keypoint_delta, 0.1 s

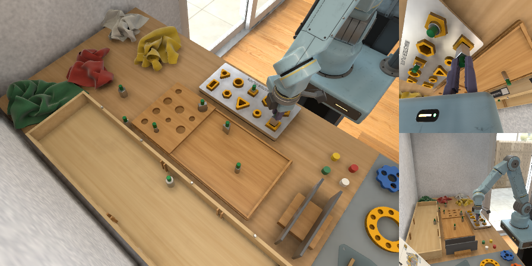R 204 650 428, 1 100 0, 20 0 -98, 11. Base. Camera 737, -3 87 50, 100 3 0

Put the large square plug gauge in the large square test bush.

R500505500502500490498500510 B500500500
